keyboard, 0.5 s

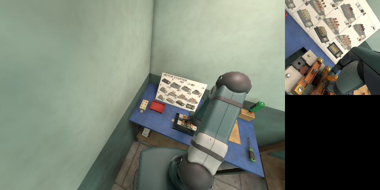R 400 846 407, 10 99 -3, 39 -1 92, 4, tips 15 33 124, 16 58 125, 6 45 62. Base. Camera 956, 0 78 63, 100 0 0

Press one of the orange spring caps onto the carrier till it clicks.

> f3 x3 thumb 0 -5 1 index -1 5 2
